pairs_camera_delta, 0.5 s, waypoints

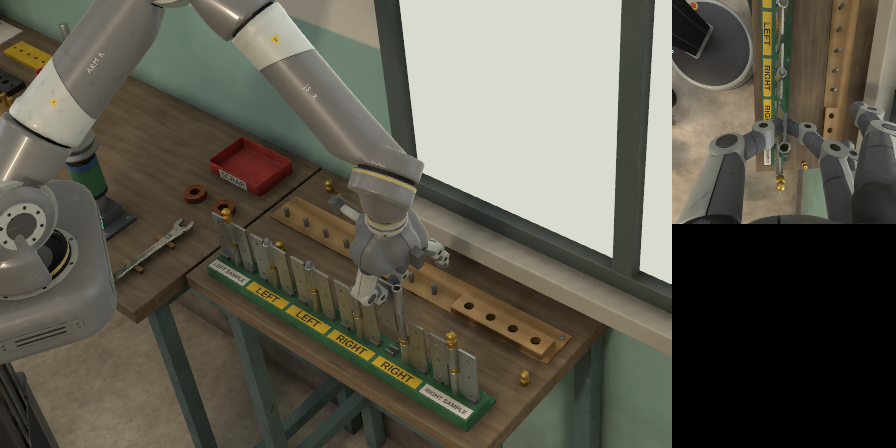R 78 96 1680, 4 58 82, 67 -62 40, 0, tips 0 -12 175, 30 94 176, 0 8 177, -30 95 176. Camera 1365, -14 -74 -65

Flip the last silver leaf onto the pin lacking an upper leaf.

position x=+1 y=+7 z=+8 grip=+1 thumb thumb_x=+0 thumb_y=+22 thumb_z=-11 index index_x=+0 index_y=+0 index_z=+0 middle middle_x=+0 middle_y=-33 middle_z=-19 ring ring_x=+0 ring_y=+0 ring_z=+0
